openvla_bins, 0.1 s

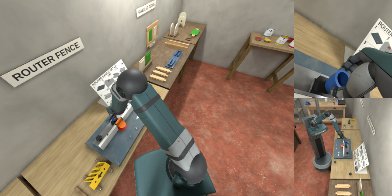R -262 141 886, -2 65 76, -69 -56 46, 35, tips 15 22 124, 21 71 125, 3 72 125. Base. Camera 926, 0 -63 -78

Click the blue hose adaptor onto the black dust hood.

128 129 130 128 128 128 53 128 128 128 128 128 128 128 128 128 128 128 128
